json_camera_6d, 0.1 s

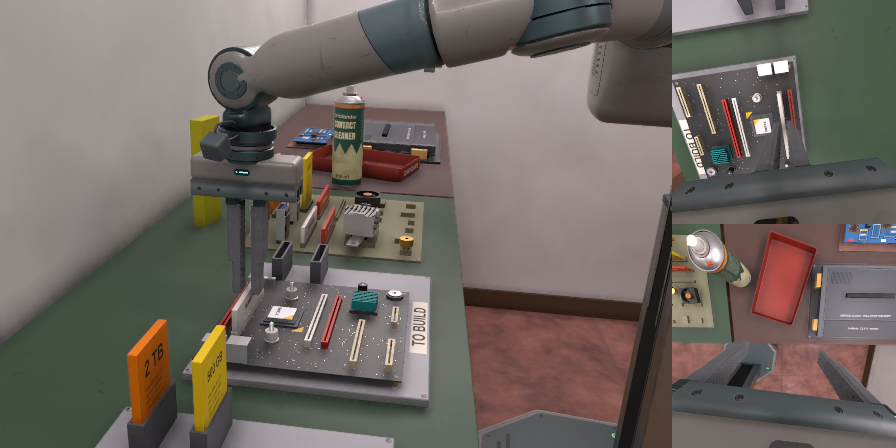R 242 -394 1591, -3 94 33, 27 -31 91, 128. L -113 75 827, -4 94 33, -99 -8 12, 12. Base. Camera 411, 3 -94 -33
{"right": {"position": [0.242, -0.394, 1.591], "rotation": [-0.961, -0.117, 0.249, 0.274, -0.307, 0.912], "gripper": 0.128}, "left": {"position": [-0.113, 0.075, 0.827], "rotation": [-0.141, 0.319, -0.937, -0.989, -0.083, 0.120], "gripper": 0.012}, "base": [0.000, 0.000, 0.000]}

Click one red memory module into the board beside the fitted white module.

{"right": {"position": [0.242, -0.394, 1.591], "rotation": [-0.961, -0.117, 0.249, 0.274, -0.306, 0.912], "gripper": 0.128}, "left": {"position": [-0.109, 0.055, 0.834], "rotation": [-0.140, 0.320, -0.937, -0.989, -0.083, 0.120], "gripper": 0.012}, "base": [0.000, 0.000, -0.001]}
